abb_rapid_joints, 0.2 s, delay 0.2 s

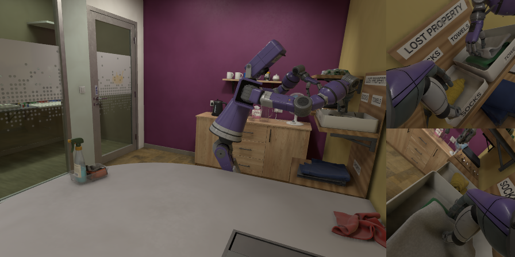R joints 94 26 -37 65 80 -96 -50, 594 -149 422, 12 -3 -99, 20 98 0, 31, tips 14 23 124, 21 69 125, 4 69 125, -13 69 122. L joints 94 41 -38 110 72 -92 24, 499 118 513, 15 -10 -98, -82 54 -18, 47, tips 15 -16 124, 21 -78 125, 4 -78 125, -12 -78 121. Torso joints 495. Base. Camera -28 -1705 617, -18 96 -22, 98 19 4
T_ROB_R: MoveAbsJ [93.6,26.3,-36.5,64.7,80.4,-96.5,-50.1], vmax, fine, tool0;
T_ROB_R: g_MoveTo 30.7;
T_ROB_R: Set_thumb [13.6,23.3,123.9];
T_ROB_R: Set_index [21.2,68.8,125.2];
T_ROB_R: Set_middle [3.9,69.0,125.1];
T_ROB_R: Set_ring [-12.6,69.5,121.5];
T_ROB_L: MoveAbsJ [94.1,40.9,-37.6,110.2,71.7,-91.8,23.6], vmax, fine, tool0;
T_ROB_L: g_MoveTo 47.0;
T_ROB_L: Set_thumb [15.0,-15.9,124.3];
T_ROB_L: Set_index [20.8,-77.9,125.0];
T_ROB_L: Set_middle [3.9,-78.0,125.1];
T_ROB_L: Set_ring [-12.5,-78.3,121.5];
Set_torso [494.5];
Set_base [0.0,0.0,0.0];

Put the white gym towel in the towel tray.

T_ROB_R: MoveAbsJ [92.6,26.4,-35.5,65.4,81.0,-95.3,-50.1], vmax, fine, tool0;
T_ROB_R: g_MoveTo 38.5;
T_ROB_R: Set_thumb [15.1,19.6,123.9];
T_ROB_R: Set_index [21.2,74.1,125.3];
T_ROB_R: Set_middle [3.9,74.2,125.2];
T_ROB_R: Set_ring [-12.6,74.9,121.5];
T_ROB_L: Set_thumb [15.1,-16.1,124.3];
T_ROB_L: Set_index [20.8,-78.0,125.0];
T_ROB_L: Set_middle [3.9,-78.1,125.1];
T_ROB_L: Set_ring [-12.5,-78.9,121.4];
Set_base [-0.1,0.0,0.0];
